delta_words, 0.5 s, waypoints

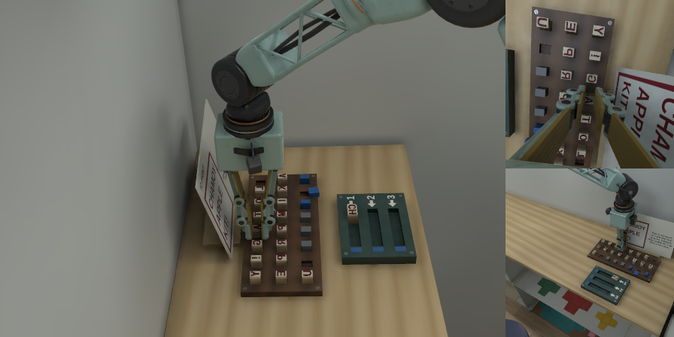R -48 922 1037, 0 100 -1, -100 0 4, 19. Base. Camera 1850, -4 60 80, 100 6 0

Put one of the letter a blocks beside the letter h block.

R right 41 up 35 away 3 tipaway 0 close 8 B500500500
